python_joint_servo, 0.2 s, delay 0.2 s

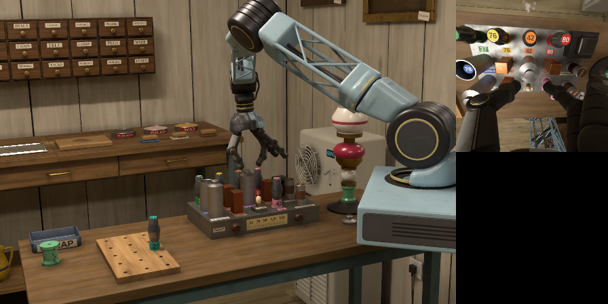R joints 11 57 -51 83 43 62 69, 627 -516 213, -6 -3 -100, -75 -66 6, 44, tips 0 -34 176, 30 114 166, 0 33 178, -30 120 161. Torso joints 563. Base. Camera 44 1346 669, 33 -92 -21, -94 -33 -3
arm.servo_j([0.196, 0.987, -0.885, 1.453, 0.742, 1.085, 1.212])
arm.gripper.move(0.044)
arm.move_thumb(0.000, -0.034, 0.176)
arm.move_index(0.030, 0.114, 0.166)
arm.move_middle(0.000, 0.033, 0.178)
arm.move_ring(-0.030, 0.120, 0.161)
torso.move(0.563)
base.move(0.000, 0.000, 0.000)

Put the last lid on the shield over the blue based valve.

arm.servo_j([0.144, 0.880, -0.906, 1.741, 0.764, 0.935, 1.055])
arm.gripper.move(0.049)
arm.move_thumb(0.000, -0.037, 0.176)
arm.move_index(0.030, 0.126, 0.157)
arm.move_middle(0.000, 0.035, 0.178)
arm.move_ring(-0.030, 0.124, 0.157)
torso.move(0.562)
